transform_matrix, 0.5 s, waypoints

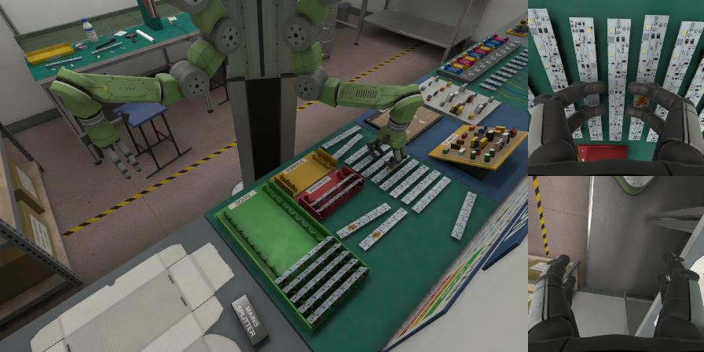R 277 -475 153, 0 0 -100, 67 74 0, 126, tips 18 -74 147, 18 74 147, -18 74 147, -18 -74 147. L 222 415 11, 0 -1 -100, 82 57 0, 28, tips 18 22 130, 18 -22 131, -18 -22 131, -18 22 131. Base. Camera 914 -38 736, -67 1 -74, 7 100 -4
right matrix: -0.741 0.672 -0.001 0.277 0.672 0.741 -0.001 -0.475 0.000 -0.001 -1.000 0.153; gripper: 0.126; thumb: 0.018 -0.074 0.147; index: 0.018 0.074 0.147; middle: -0.018 0.074 0.147; ring: -0.018 -0.074 0.147
left matrix: -0.572 0.820 -0.001 0.222 0.820 0.572 -0.006 0.415 -0.004 -0.005 -1.000 0.011; gripper: 0.028; thumb: 0.018 0.022 0.130; index: 0.018 -0.022 0.131; middle: -0.018 -0.022 0.131; ring: -0.018 0.022 0.131
base: 0.000 0.000 0.000

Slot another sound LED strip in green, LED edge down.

right matrix: -0.741 0.672 -0.001 0.277 0.672 0.741 0.000 -0.475 0.001 -0.001 -1.000 0.153
left matrix: -0.572 0.820 0.001 0.223 0.820 0.572 -0.003 0.416 -0.003 -0.001 -1.000 0.000; thumb: 0.018 0.022 0.131; index: 0.018 -0.021 0.131; ring: -0.018 0.021 0.131
